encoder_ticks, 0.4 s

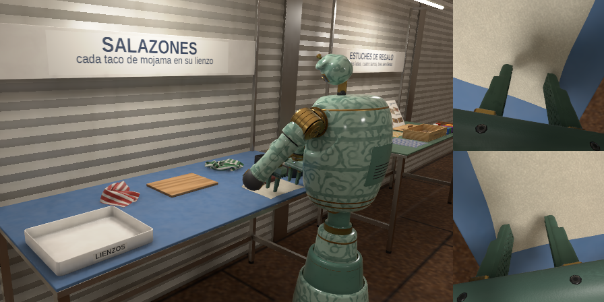R joints 21 14 -50 123 126 162 74, 317 -75 35, 13 0 -99, 99 2 13, 37. L joints 34 27 -63 126 88 -140 38, 318 98 34, 13 1 -99, -99 -2 -13, 37. Torso joints 402. Base. Camera -795 1474 643, 70 -67 -24, -69 -73 2
2289,2209,1483,3452,3480,3890,2894,37,2440,2356,1335,3476,3049,454,2483,37,402,0,0,2048

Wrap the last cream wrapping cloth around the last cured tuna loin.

2314,2225,1470,3406,3594,3882,2941,37,2435,2353,1347,3433,3113,470,2464,37,403,0,0,2048
